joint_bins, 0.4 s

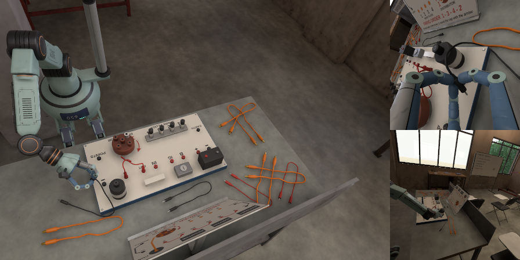R joints 14 24 94 76 53 49, 614 43 103, 50 65 -57, -13 -59 -79, 8, tips 0 -11 131, 13 7 133, -10 3 131. Torso joints 128. Base. Camera 1153 115 1047, -52 32 -79, 40 91 10

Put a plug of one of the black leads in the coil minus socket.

115 133 161 220 123 22 0 128 128 128 128 127 128 128 128 128 128 128 128 128
